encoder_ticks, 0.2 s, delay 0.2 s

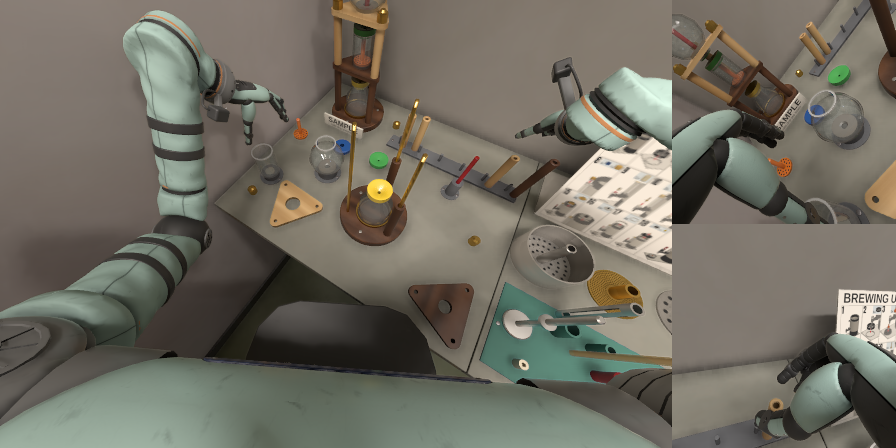R joints 95 92 -94 124 -156 85 -58, 530 -364 989, 49 22 -85, 34 -94 -4, 20, tips 13 16 104, 13 62 105, 5 36 62. L joints 47 20 5 108 94 -140 42, 531 184 972, 0 0 -100, -77 64 0, 81, tips 13 10 103, 18 -89 104, 3 -90 105. Torso joints 220. Base. Head 4 55. Camera 141 4 1321, 43 4 -90, 7 -100 -1
3132,3094,981,3454,270,3020,1387,20,13,16,104,13,62,105,5,36,62,2587,2275,2107,3277,3122,455,2529,81,13,10,103,18,-89,104,3,-90,105,220,0,0,2048,2091,2678

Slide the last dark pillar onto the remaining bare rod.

3121,3082,962,3418,209,3161,1465,20,12,17,104,13,62,105,5,36,62,2587,2275,2107,3277,3122,455,2529,81,13,10,103,18,-89,104,3,-89,105,220,0,0,2048,2091,2678
